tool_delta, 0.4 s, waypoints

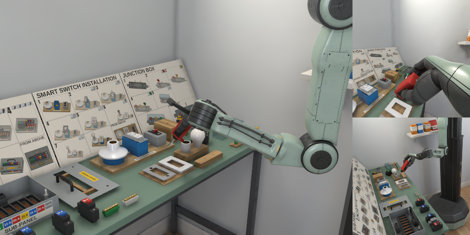R 45 512 1289, -37 74 56, 52 -33 79, 35, tips 26 27 149, 31 82 150, 8 80 149, -13 51 68. Base. Camera 1518, 1 35 94, 100 -2 0

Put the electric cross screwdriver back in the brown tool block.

R451474515495508500485t505545482i497478493m499481492r500499500 B499500500
